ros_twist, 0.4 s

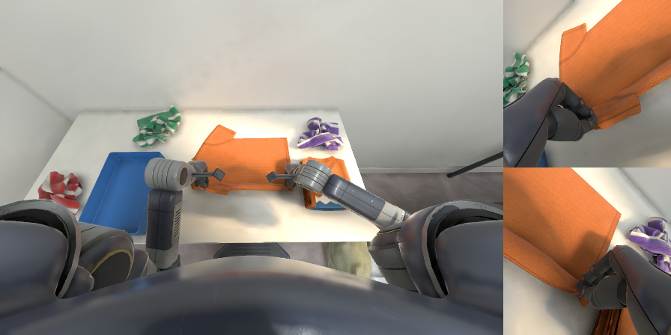R 346 -144 46, -20 -1 -98, 98 0 -20, 0, tips 14 43 124, 22 50 126, 5 53 126, -13 47 122, -28 49 109. L 323 166 107, -21 0 -98, -98 -1 21, 0, tips 14 -43 124, 22 -48 125, 4 -52 126, -13 -47 122, -28 -49 109. Base. Head 0 62. Camera 97 -1 660, 47 0 -88, 0 -100 0

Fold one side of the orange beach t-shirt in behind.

right_twist: {linear: {x: -0.018, y: 0.001, z: -0.008}, angular: {x: 0.00, y: -0.14, z: 0.00}}
right_gripper: {position: 0.000}
right_thumb: {thumb_x: 0.000, thumb_y: 0.000, thumb_z: 0.000}
right_index: {index_x: 0.000, index_y: 0.000, index_z: 0.000}
right_middle: {middle_x: 0.000, middle_y: 0.000, middle_z: 0.000}
right_ring: {ring_x: 0.000, ring_y: 0.000, ring_z: 0.000}
right_little: {little_x: 0.000, little_y: 0.000, little_z: 0.000}
left_twist: {linear: {x: -0.062, y: 0.000, z: -0.041}, angular: {x: 0.00, y: -0.14, z: 0.00}}
left_gripper: {position: 0.000}
left_thumb: {thumb_x: 0.000, thumb_y: 0.000, thumb_z: 0.000}
left_index: {index_x: 0.000, index_y: 0.000, index_z: 0.000}
left_middle: {middle_x: 0.000, middle_y: 0.000, middle_z: 0.000}
left_ring: {ring_x: 0.000, ring_y: 0.000, ring_z: 0.000}
left_little: {little_x: 0.000, little_y: 0.000, little_z: 0.000}
cmd_vel: {linear: {x: 0.000, y: 0.000}, angular: {z: 0.000}}
head: {pan: 0.00, tilt: 0.00}
